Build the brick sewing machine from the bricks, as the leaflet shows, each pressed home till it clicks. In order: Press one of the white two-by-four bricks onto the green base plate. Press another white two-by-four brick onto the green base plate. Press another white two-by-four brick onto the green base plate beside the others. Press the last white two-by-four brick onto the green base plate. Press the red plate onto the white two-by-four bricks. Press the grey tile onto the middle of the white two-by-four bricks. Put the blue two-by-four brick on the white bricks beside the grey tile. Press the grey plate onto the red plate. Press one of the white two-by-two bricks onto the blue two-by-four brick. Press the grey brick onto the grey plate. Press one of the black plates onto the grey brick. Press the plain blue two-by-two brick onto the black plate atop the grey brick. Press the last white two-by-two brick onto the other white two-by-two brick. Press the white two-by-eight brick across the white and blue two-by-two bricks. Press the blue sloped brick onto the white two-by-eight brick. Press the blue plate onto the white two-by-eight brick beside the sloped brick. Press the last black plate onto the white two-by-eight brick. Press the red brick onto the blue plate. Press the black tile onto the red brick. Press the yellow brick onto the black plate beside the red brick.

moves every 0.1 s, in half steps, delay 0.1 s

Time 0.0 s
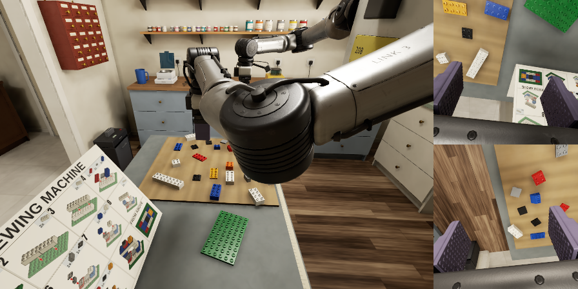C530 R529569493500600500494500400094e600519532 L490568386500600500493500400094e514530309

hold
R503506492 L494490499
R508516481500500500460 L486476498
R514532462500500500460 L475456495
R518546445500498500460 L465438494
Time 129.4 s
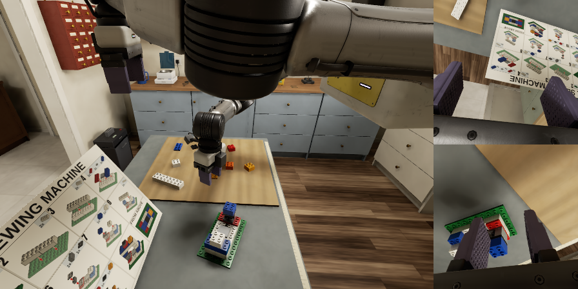C530 R493608381500600500556500583043e520568458 L450531366500600500503500400094e503503307

R437518594500534500500
R437520592500534500500
R437522592500532500500
R436524590500532500500
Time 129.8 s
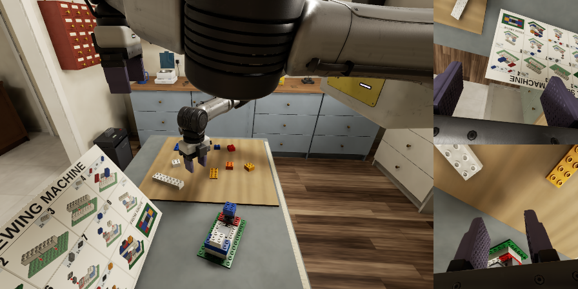C530 R478612403500600500576500564043e522566470 L450531366500600500503500400094e503503307

R436526590500532500500
R436526590500532502500
R440530588500532502500
R444532583500530500500
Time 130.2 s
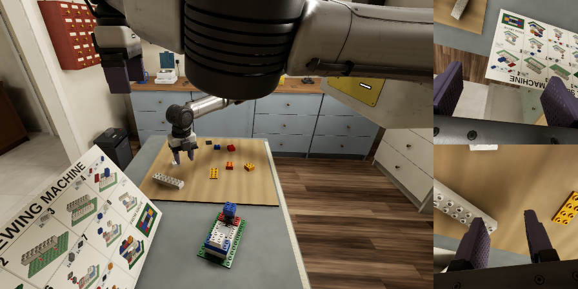C530 R464618423500600500589500545043e524564477 L450531366500600500503500400094e503503307

R452532570500522500500
R460528555500512502500
R474524535
R484520520
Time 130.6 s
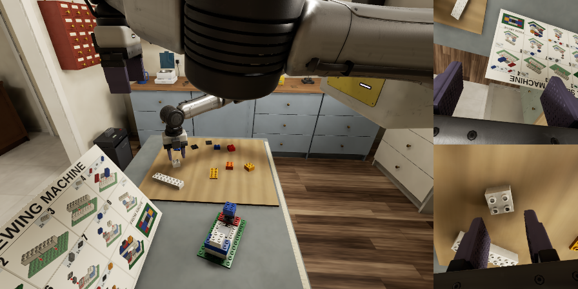C530 R455624437500600499595500532043e524563478 L450531366500600500503500400094e503503307

R493512509502500500500
hold
hold
hold
R500510500
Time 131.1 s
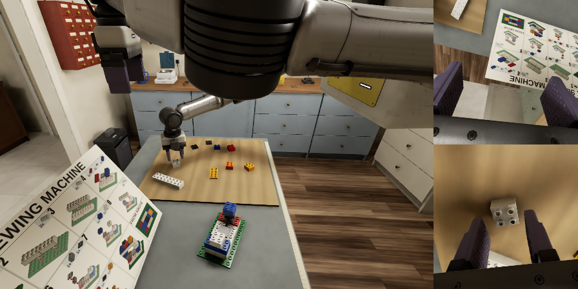C530 R453626438500600500595500532043e523563477 L450531366500600500503500400094e503503307

R500520500
R500528498
R500530498500498500500
R498526500
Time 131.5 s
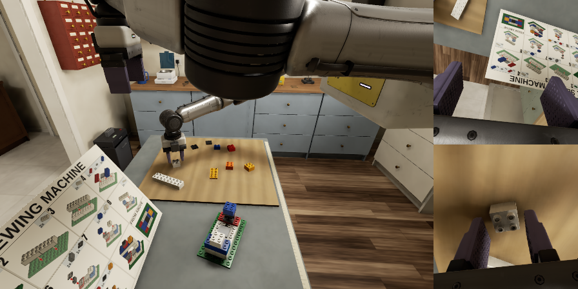C530 R453629439500600500595500532043e523564475 L450531366500600500503500400094e503503307

R498520502
hold
hold
hold
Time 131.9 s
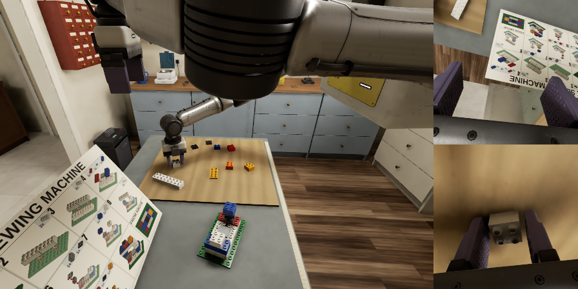C530 R453634439500600500595499533043e523565473 L450531366500600500503500400094e503503307

R500500500500500500460
R500500500500500500460
R500500500500500500460
hold
R500500500500500500460
R500500500500500500467
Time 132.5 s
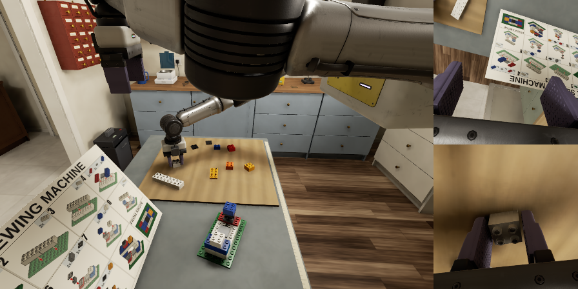C530 R453634439500600500595500533033e523565473 L450531366500600500503500400094e503503307

hold
hold
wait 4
R505490489
R511480476500498500500
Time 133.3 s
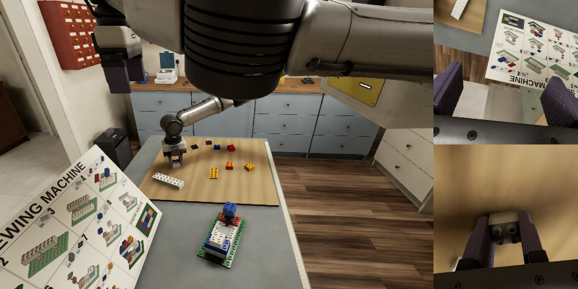C530 R453634438500600500595500533030e523565473 L450531366500600500503500400094e503503307

R519474457500494500500
R527472440500490500500
R537470421500482500500
R541470408500476500500
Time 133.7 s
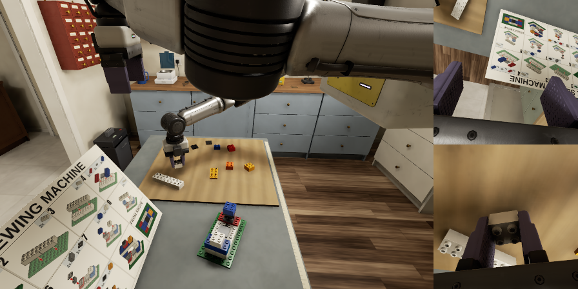C530 R458628428500600500593500538030e524566474 L450531366500600500503500400094e503503307

R542472402500472498500
R542474402500472498500
R542474402498474500500
R545476404498474500500
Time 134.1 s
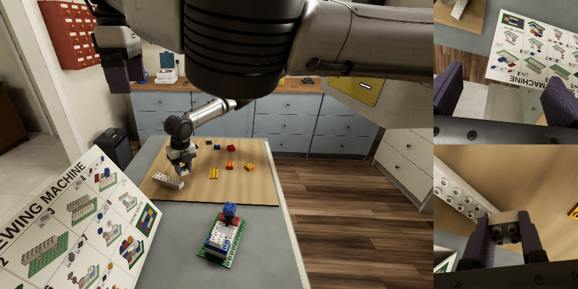C530 R467622408500600500583500555030e522567468 L450531366500600500503500400094e503503307

R544478402500472500500
R542480402500472500500
R542480400500474500500
R544482402500474498500
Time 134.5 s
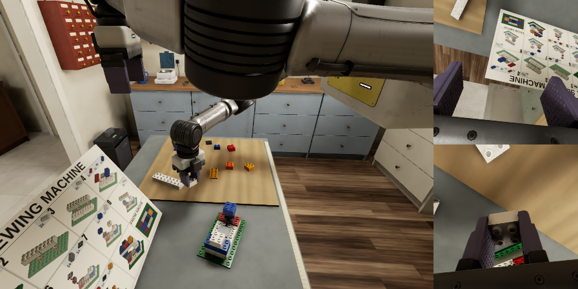C530 R476617387499600500571500571030e520568458 L450531366500600500503500400094e503503307

R544484400500472498500
R544486402500472500500
R544486402500474500500
R544490402500474500500
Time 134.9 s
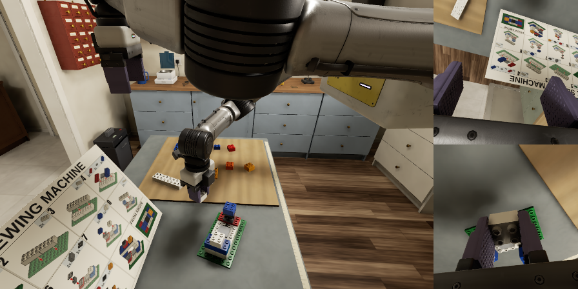C530 R486614366500600500555500583030e518568443 L450531366500600500503500400094e503503307

R542494402500474500500
R541500408498478500500
R535506423498486500500
R529514440500492500500
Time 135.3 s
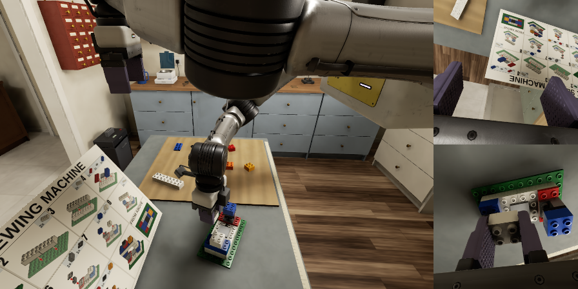C530 R494613348500600500541500591030e519566426 L450531366500600500503500400094e503503307

R517518460
R509520477
hold
R502504500
